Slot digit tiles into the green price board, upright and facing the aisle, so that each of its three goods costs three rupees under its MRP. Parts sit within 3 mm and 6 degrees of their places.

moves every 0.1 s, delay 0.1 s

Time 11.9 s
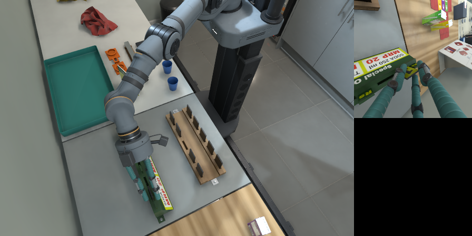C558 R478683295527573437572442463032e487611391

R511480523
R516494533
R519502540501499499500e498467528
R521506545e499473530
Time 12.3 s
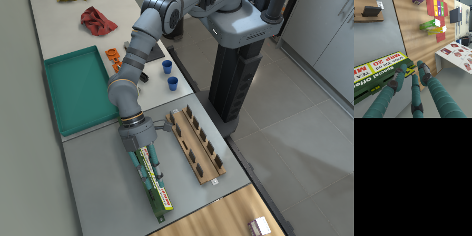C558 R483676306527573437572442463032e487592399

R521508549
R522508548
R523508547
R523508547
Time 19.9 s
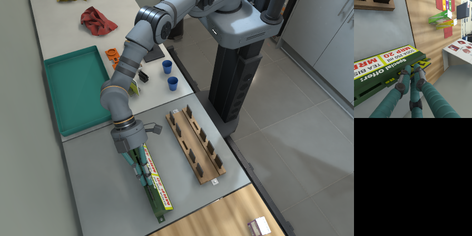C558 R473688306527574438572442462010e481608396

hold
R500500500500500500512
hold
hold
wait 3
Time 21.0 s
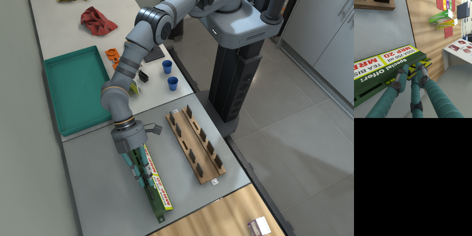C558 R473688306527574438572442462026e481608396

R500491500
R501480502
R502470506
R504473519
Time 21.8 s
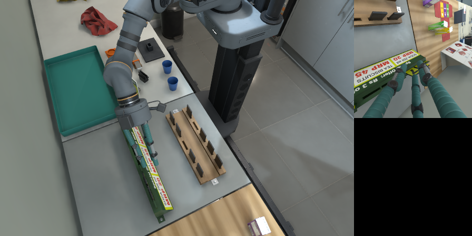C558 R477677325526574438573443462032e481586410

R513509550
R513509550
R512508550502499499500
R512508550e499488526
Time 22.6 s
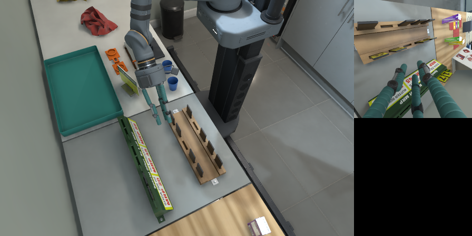C558 R487684368527575440573444462032e481576436

R510512541501499500500
R508511532
R505509520
R503506510501500499500
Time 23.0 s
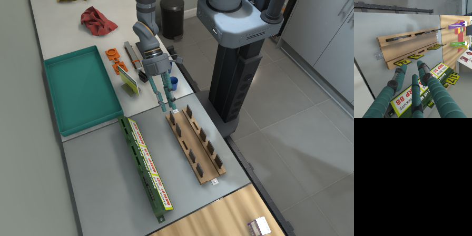C558 R491688382527576440573444462032e481577443

hold
R500500500
hold
hold
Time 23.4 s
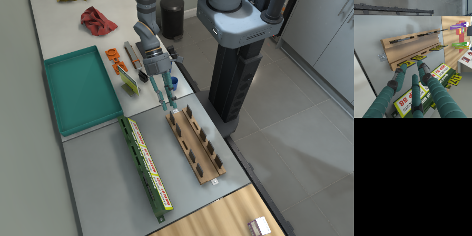C558 R491689383527576441573444461032e481578444

R501502499
R502506497
R503512494
R504518490
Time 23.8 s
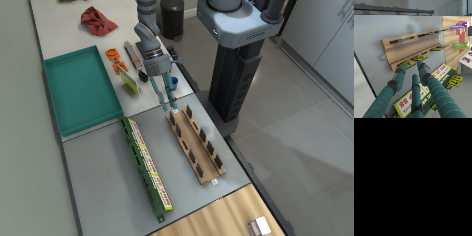C558 R492692382527576441573444461032e481580442

R505521488
R505520489
R504516492
R503512495
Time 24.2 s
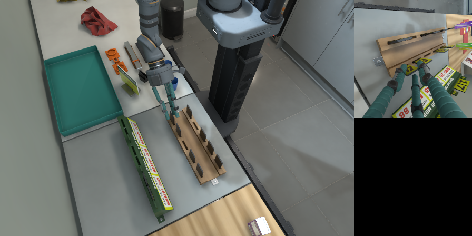C558 R494700377528576441573444461032e482588436

R501507497
hold
R500500500
R500500501500500500468
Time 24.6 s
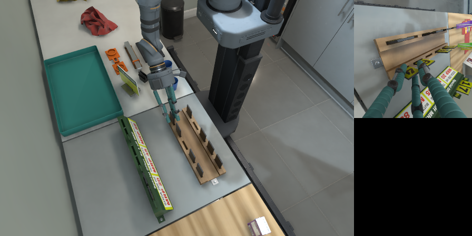C558 R494702376527576441573444461032e482590435

hold
hold
hold
hold
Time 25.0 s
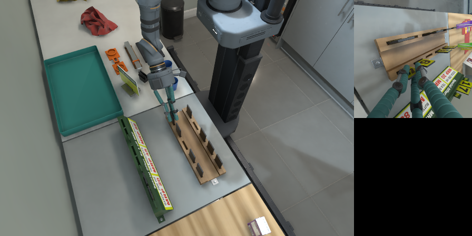C558 R494702376527576441573444461012e482590435

hold
hold
hold
R500498500
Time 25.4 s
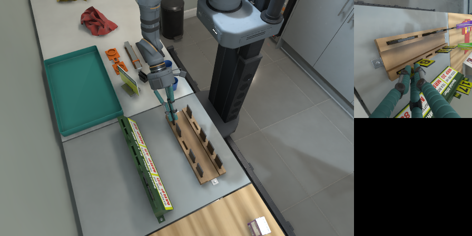C558 R494702376527576441573444461010e482590435

R500493500
R500487500
R500476499
R499466497
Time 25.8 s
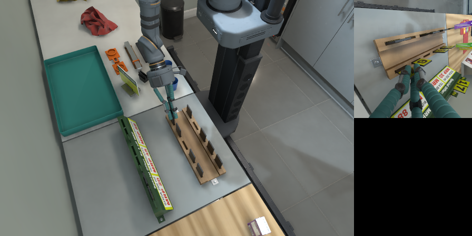C558 R494696376527576441573444461010e483584437

R495460490
R491460481
R485470469
R481482459
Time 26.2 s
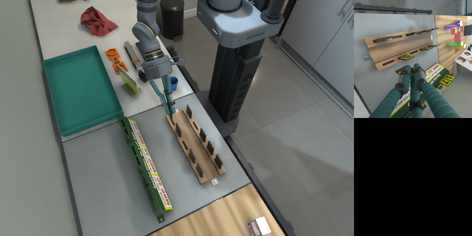C558 R490680369527576441573444461010e483573437

R479491453
R478496452
R477498453
R476498454
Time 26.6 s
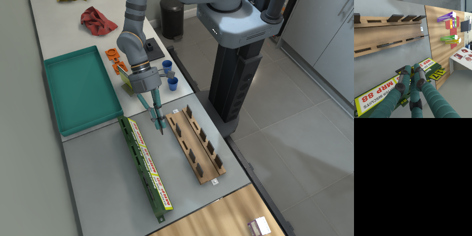C558 R481678349528576442573443461010e480576424

R476498454
R476500455499501501500
R474504461
R474508471
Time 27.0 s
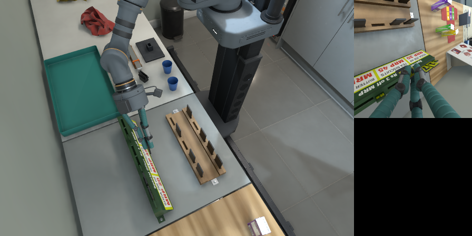C558 R471678330528576442573444461010e477586412

R478508483
R486506491
R494503497
hold
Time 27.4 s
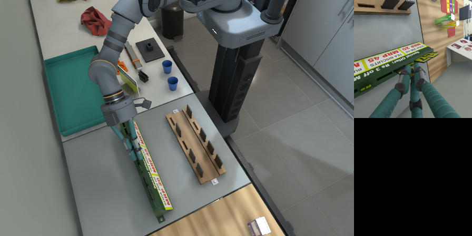C558 R464681325527576441573444461010e474594409

hold
hold
hold
R499502500
R499504500500500501500
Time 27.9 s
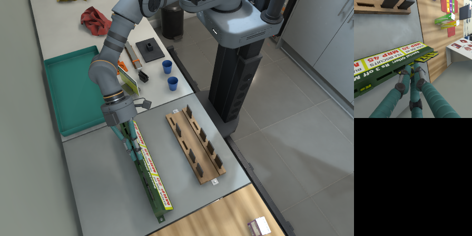C558 R464681325527576441573444461010e474594409

R500505500
R500506500
R500506500
R500505500
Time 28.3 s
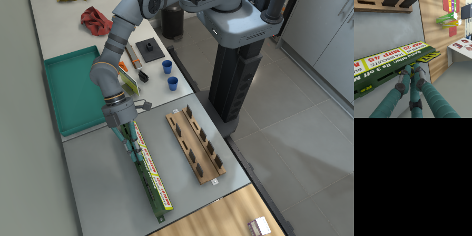C558 R464683325526576441574444461010e474595408

R500505500
R500505500
R500505500
R500505500
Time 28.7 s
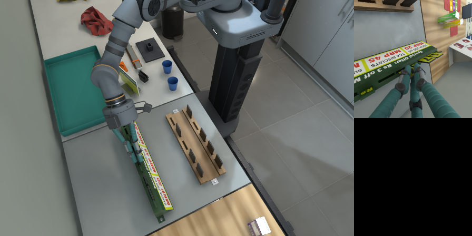C558 R464686325526576441574444461010e474596408

R500505500
R500505500
hold
hold
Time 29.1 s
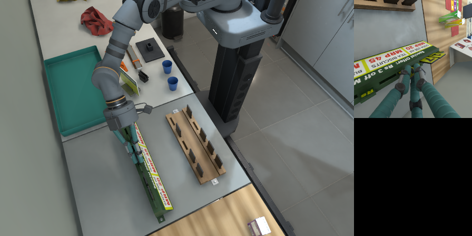C558 R464687325526576441574444461010e473598408

R500500500
hold
R500500500500501500512
hold
hold
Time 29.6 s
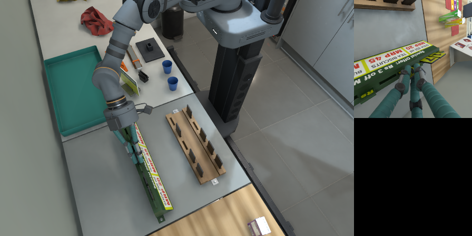C558 R464687325526576440573444461015e474597408

hold
R500500500500499500510
R500496500
R500490500500500500500
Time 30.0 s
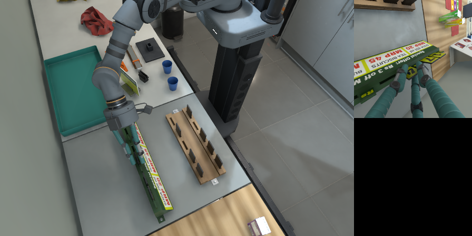C558 R464687325526576441574444461032e474597408

R502480503
R504470506
R512474518
R522489532
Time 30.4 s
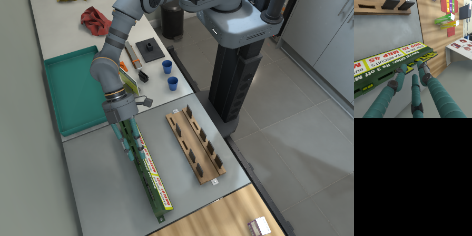C558 R466677328526576440573445461032e476587412

R528501541
R529506544501499499500
R530508544
R530509543
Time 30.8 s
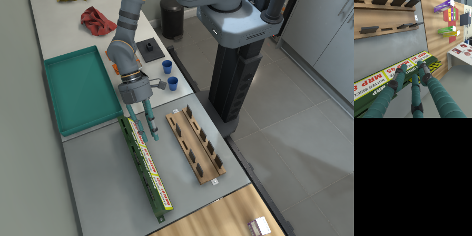C558 R479678347526576441573445461032e480577423

R530508542
R529508543
R529508543
R529509543501499499500
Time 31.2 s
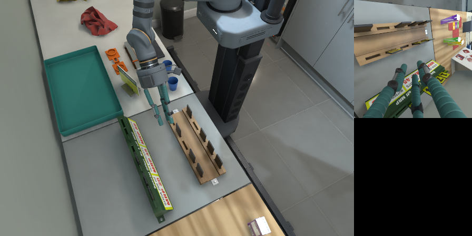C558 R491682365526576441573445461032e485574435

R530508542
R530508541e514496519
R527510539501499500500
R524512535
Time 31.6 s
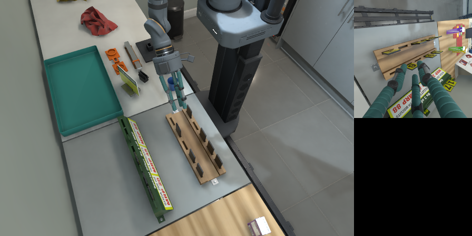C558 R503685383526577441574445461032e491573444

R518511526
R512508517501500499500
R506505508
hold
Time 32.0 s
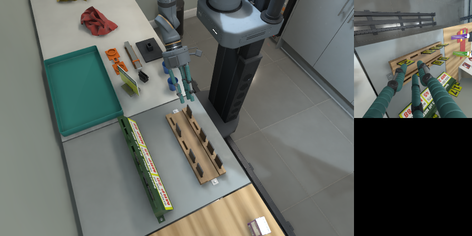C558 R509689391526577442573445460032e495575447

hold
hold
R501503498
R502508495
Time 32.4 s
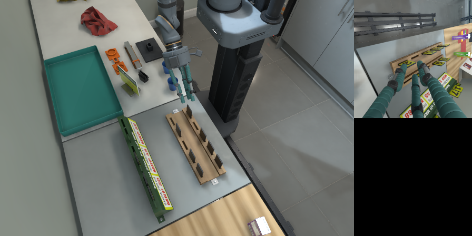C558 R509690391526577442573445460032e494575446

R504514492
R505519489
R506521489
R505519490
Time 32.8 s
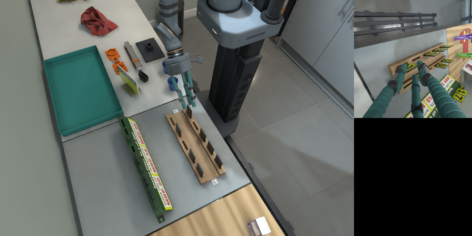C558 R511697387527577442573445460032e495582440

R503515493
R502510496
R501505498
hold
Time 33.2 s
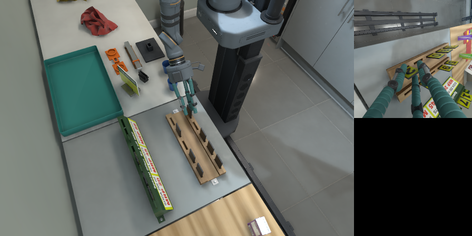C558 R512702385527577442573445460032e496587437

hold
R500500501500500500468
hold
hold
hold
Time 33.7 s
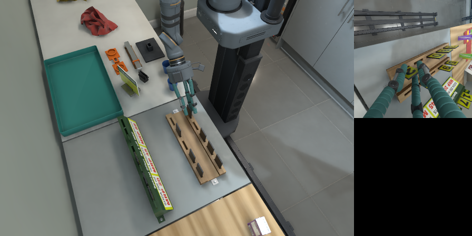C558 R512702385527577442573445460024e496587438

hold
hold
hold
hold
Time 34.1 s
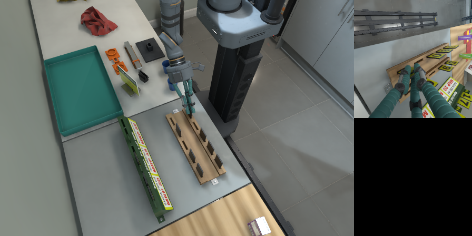C558 R512702385527577442573445460010e496587438

R500499500
R500494500
R500487500
R500476499
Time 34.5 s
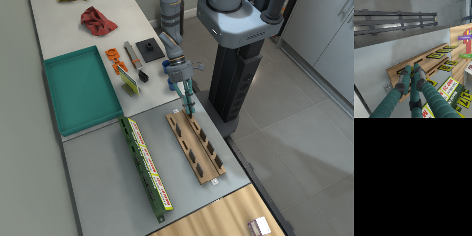C558 R512700385526577442573445460010e496584439

R498467498
R493460492
R485459485
R475469475
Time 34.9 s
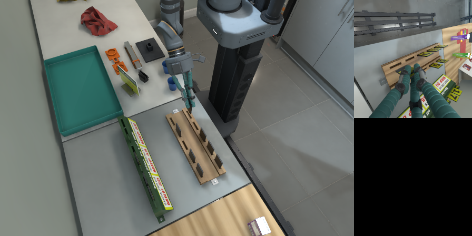C558 R510685383526577442573445460010e496571443

R468482467
R464492463
R463496463
R463498463
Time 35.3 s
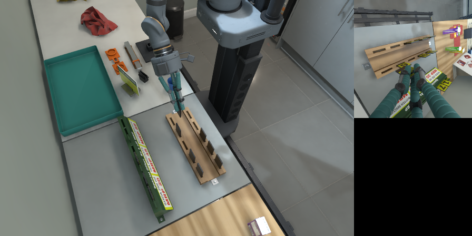C558 R495678367527577443573445460010e487570436

R462498464
R462498463
R462499463
R462499463
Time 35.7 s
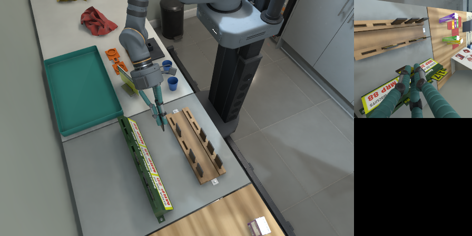C558 R481677353527577443573445460010e479575425

R462500465
R464504470
R467507476
R475508484
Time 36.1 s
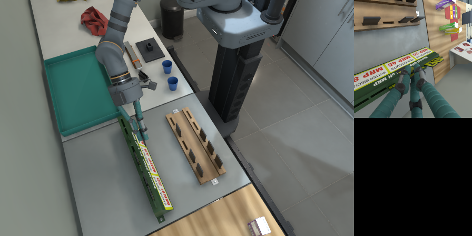C558 R465678339527577443573445460010e472586417

R485507492
R494503497
hold
hold
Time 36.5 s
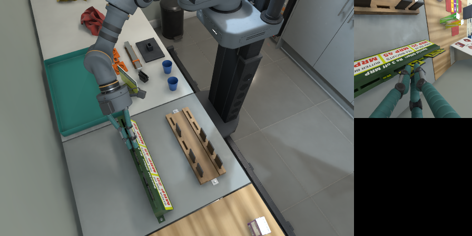C558 R459681336526577442573445460010e471590415

R500500500
hold
R500502500
R500504501499500501500
R500505500
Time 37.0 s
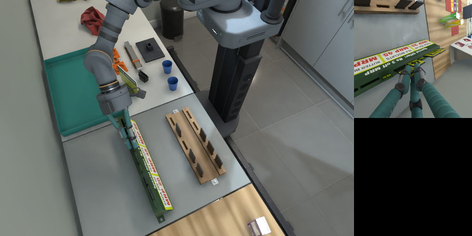C558 R459681336526577442574445460010e470590415

R499505500
R500505500
R500506500
R500506500
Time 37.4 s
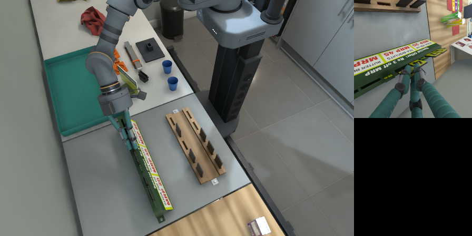C558 R459683336526577441574445461010e470592415

R500505500
R500505500
R500505500
R500505500
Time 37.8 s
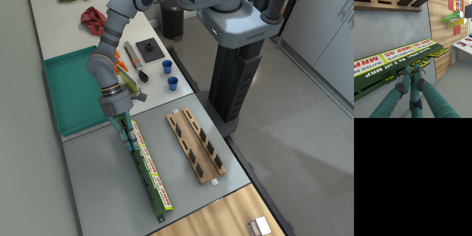C558 R459686336526577441574445461010e470593415

R500505500
hold
R500501500
hold
